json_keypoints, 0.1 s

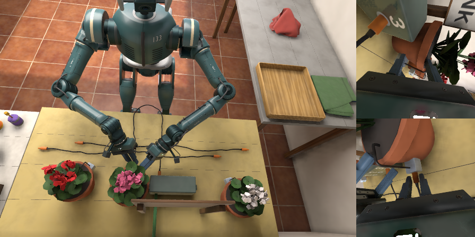R 597 -19 52, 50 43 -75, 0 -87 -49, 20. L 638 26 101, 64 -63 -43, 30 -31 90, 53. Base. Camera 833 79 966, -46 11 -88, 0 99 12
{"right": {"points": [536.8, -70.5, 142.7, 597.1, -1.9, 62.3, 597.0, -36.8, 42.5]}, "left": {"points": [560.8, 101.7, 153.3, 648.8, 14.4, 134.1, 626.8, 36.8, 68.7]}, "base": [0.0, 0.0, 0.000]}

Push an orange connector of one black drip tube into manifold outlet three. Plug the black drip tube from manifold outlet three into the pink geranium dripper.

{"right": {"points": [536.8, -71.1, 142.4, 596.9, 1.8, 64.3, 596.6, -42.0, 39.4]}, "left": {"points": [561.5, 100.6, 146.2, 648.8, 14.4, 122.1, 626.0, 37.6, 59.6]}, "base": [0.1, 0.0, 0.000]}
